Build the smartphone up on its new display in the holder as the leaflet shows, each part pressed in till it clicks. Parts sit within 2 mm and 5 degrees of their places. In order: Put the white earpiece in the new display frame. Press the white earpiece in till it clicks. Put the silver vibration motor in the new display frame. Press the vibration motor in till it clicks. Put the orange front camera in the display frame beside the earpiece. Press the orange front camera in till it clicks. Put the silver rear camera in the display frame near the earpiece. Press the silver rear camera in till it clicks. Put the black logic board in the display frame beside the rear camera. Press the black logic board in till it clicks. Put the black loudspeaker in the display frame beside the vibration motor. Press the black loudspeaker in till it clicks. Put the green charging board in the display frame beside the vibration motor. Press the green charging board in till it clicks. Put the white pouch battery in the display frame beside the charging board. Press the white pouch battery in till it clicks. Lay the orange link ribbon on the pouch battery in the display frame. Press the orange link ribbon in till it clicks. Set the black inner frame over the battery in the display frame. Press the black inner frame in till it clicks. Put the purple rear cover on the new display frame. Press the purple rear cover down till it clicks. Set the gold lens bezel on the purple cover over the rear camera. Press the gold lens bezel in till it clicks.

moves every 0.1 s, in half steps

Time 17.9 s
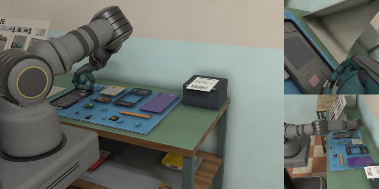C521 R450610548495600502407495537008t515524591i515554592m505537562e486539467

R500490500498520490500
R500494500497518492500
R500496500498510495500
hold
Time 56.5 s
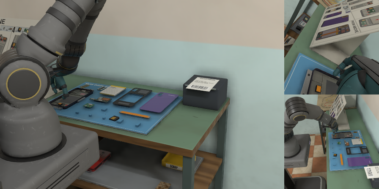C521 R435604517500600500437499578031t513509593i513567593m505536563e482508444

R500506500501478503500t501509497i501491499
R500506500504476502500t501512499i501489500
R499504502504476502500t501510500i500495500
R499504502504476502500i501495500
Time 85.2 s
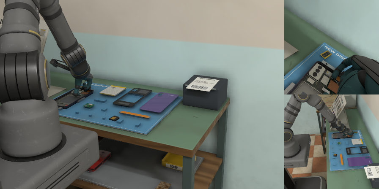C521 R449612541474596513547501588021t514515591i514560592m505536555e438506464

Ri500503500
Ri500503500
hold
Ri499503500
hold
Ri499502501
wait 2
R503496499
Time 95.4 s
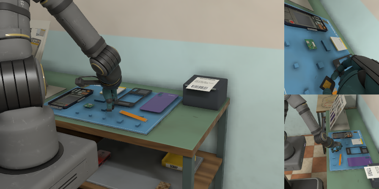C521 R479606495501600503500497600012t514522590i514556592m505537554e438499444

R477494540499406502500
R479496536499406502500
R483500532499408502500
R485500526499410502500
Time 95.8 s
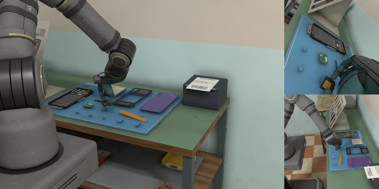C521 R475605501499600502446498584012t514522590i514556592m505537554e441506453

R490504522499420502500
R491504518499432502500
R495504511500450500500
R497504505500466500500
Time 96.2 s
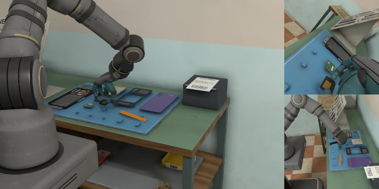C521 R473606504498600501417498556012t514522590i514556592m505537554e445513459

R499502502502482501500
hold
R502500501
R500500500500500500500
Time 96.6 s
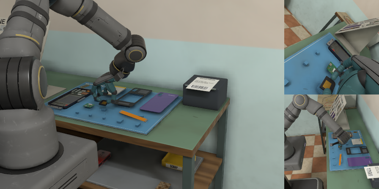C521 R473606505498600501411497546012t514522590i514556592m505537554e446514461

hold
R500500500497500501500
R502508501489500504500
R501516503483500508500
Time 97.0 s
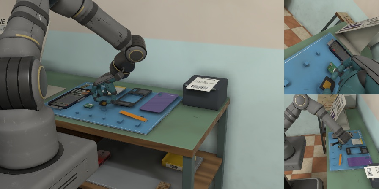C521 R473606505497600499411498546012t514522590i514556592m505537554e446515461

R501522503481500509500
R499522502486500507500
R500516500
R500510500t500502499
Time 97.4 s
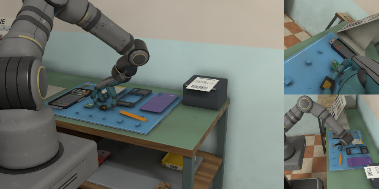C521 R473610505493599490411498546012t514522590i514556592m505537554e448520464

Rt500501500i500499500
Rt500499500i500501500
Rt500498500i500502500
Rt500497500i500503500
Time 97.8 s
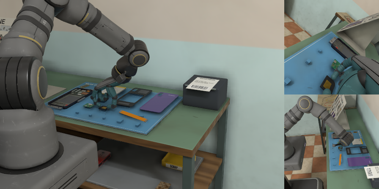C521 R473611505493599490411498546014t514521590i514557592m505537554e448520465

Ri500503500m500499503
Rm500500505
Rm500500505
Rm500500505
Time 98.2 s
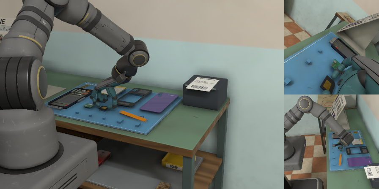C521 R473611505493599490411498546017t514519591i514560592m505537559e448520465

hold
hold
R501492498
R501484498
R500478500
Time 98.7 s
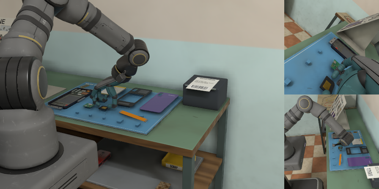C521 R473610505493599490411498546017t514519591i514560592m505537562e448519464

R502480501500502500500
R502486501500512500500e489492495
R503492499501526498500
R503494499503550499500
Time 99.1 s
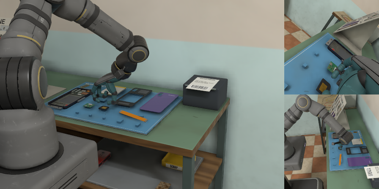C521 R473607505493599490414499551017t514519591i514560592m505537562e446518463

R502494496505570498500
R502494496506586496500
R502494496505596494500
R502496496503600493500
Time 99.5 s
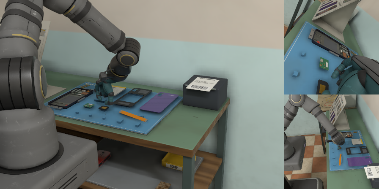C521 R473606505492600496441498580017t514519591i514560592m505537562e442509456

R502496496503602493500e454452443
R502498496502600492500
R501498498500598491500
R501498498499590493500
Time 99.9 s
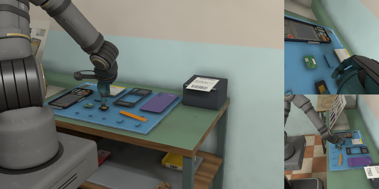C521 R473606505496600502505498600017t514519591i514560592m505537562e434502447

R499498497499580493500e454490467
R501498498498562495500
R500498500498544495500
R501498503499524497500
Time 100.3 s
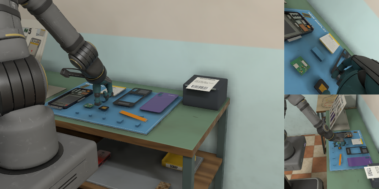C521 R473606504500600502545498589017t514519591i514560592m505537562e428500442

hold
hold
hold
R502510501501496498500
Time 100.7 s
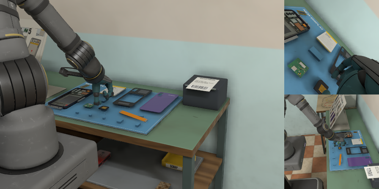C521 R473606504501600502549498587017t514519591i514560592m505537562e427500442

R502520501501492498500
R502526501
R502524501500494500500
R502518501
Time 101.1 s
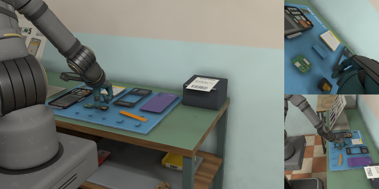C521 R473609505502600502546497589017t514519591i514560592m505537562e424504446

R502512501
R502506501
hold
hold
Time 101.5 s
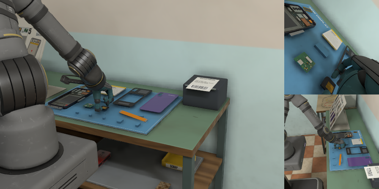C521 R473611505502600502545497589017t514519591i514560592m505537562e423505447

hold
Rt500505500i500495500
hold
Ri500495500
Ri501495500
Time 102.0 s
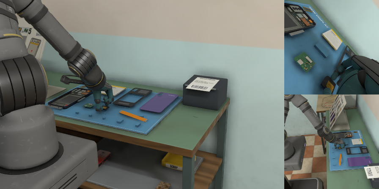C521 R473611505502600502545497589011t514523591i514556592m505537562e423505447

Rt499497500i500499500
Rt500500499i501497498m500500499
Rt500502499i500497498m500500497
Rt501504499i501496498
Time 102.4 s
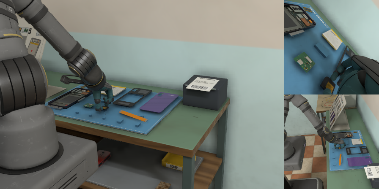C521 R473611505502600502545497589011t514522591i515554591m506537560e423505447

Rm500500497
Rt500503499m500500497
hold
Rm500500497
hold
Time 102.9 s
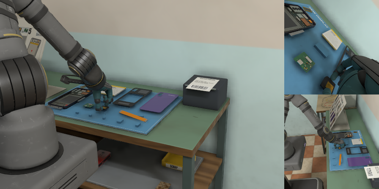C521 R473611505502600502545498589010t514522591i515554591m506537556e423505447

hold
R502492501
R500482500502498501500
R492474503503488499500
